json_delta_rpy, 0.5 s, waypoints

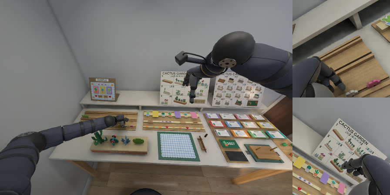R 487 -149 467, 0 0 -100, 100 0 0, 96, tips 15 -12 123, 21 106 124, 4 106 125, -13 107 122, -28 104 102. L 567 221 41, 0 -18 -98, -100 -9 1, 5, tips 15 -32 124, 15 -62 125, 6 -44 74, -10 -40 66, -21 -39 60. Base. Head 5 41. Camera 134 7 727, 75 6 -66, 8 -100 0

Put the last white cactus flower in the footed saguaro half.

{"right": {"position": {"x": 0.1, "y": 0.2, "z": 0.0}}, "left": {"position": {"x": 0.1, "y": -0.5, "z": -14.4}, "rotation": {"roll": -0.2, "pitch": -0.1, "yaw": 0.0}, "grip": 0.05, "thumb": {"thumb_x": -0.7, "thumb_y": 0.4, "thumb_z": 0.0}, "index": {"index_x": 0.6, "index_y": 0.9, "index_z": 0.0}, "middle": {"middle_x": -0.1, "middle_y": 0.4, "middle_z": -0.3}, "ring": {"ring_x": 0.0, "ring_y": -0.1, "ring_z": -0.4}, "little": {"little_x": 0.2, "little_y": 0.1, "little_z": 0.0}}, "base": {"forward": 0.2, "left": 0.0, "turn_left": 0.0}, "head": {"pan": 0.1, "tilt": 0.1}}
